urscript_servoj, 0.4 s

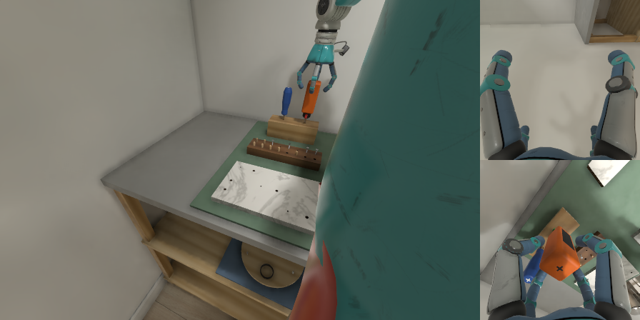R joints 55 104 -99 67 -53 57 45, 263 -759 218, 2 -1 -100, -13 99 -1, 64, tips 0 -39 123, 39 0 123, 0 39 123, -39 0 123. L joints 44 67 -93 79 45 57 66, 476 309 184, 55 -84 0, -58 -38 -72, 126, tips 0 86 115, 86 0 115, 0 -86 115, -86 0 115. Torso joints 620. Base. Head -57 37. Camera 123 -73 389, 43 -67 -60, -84 -54 0
servoj([0.9516, 1.8183, -1.7267, 1.1771, -0.9233, 0.9928, 0.7822]) # right
rq_move(125) # right
set_thumb([0.000, -0.039, 0.123]) # right
set_index([0.039, 0.000, 0.123]) # right
set_middle([0.000, 0.039, 0.123]) # right
set_ring([-0.039, 0.000, 0.123]) # right
servoj([0.7594, 1.1708, -1.6223, 1.3871, 0.7940, 1.0005, 1.1592]) # left
rq_move(0) # left
set_thumb([0.000, 0.086, 0.115]) # left
set_index([0.086, 0.000, 0.115]) # left
set_middle([0.000, -0.086, 0.115]) # left
set_ring([-0.086, 0.000, 0.115]) # left
set_torso([0.620])
set_base([0.000, 0.000, 0.0000])
set_head([-0.9980, 0.6410])

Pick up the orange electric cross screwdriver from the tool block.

servoj([0.9660, 1.7187, -1.8896, 1.1099, -0.7964, 0.8777, 0.7092]) # right
set_thumb([0.000, -0.040, 0.123]) # right
set_index([0.040, 0.000, 0.123]) # right
set_ring([-0.040, 0.000, 0.123]) # right
servoj([0.7586, 1.1704, -1.6221, 1.3868, 0.7941, 1.0010, 1.1583]) # left
set_base([0.000, 0.000, -0.0004])
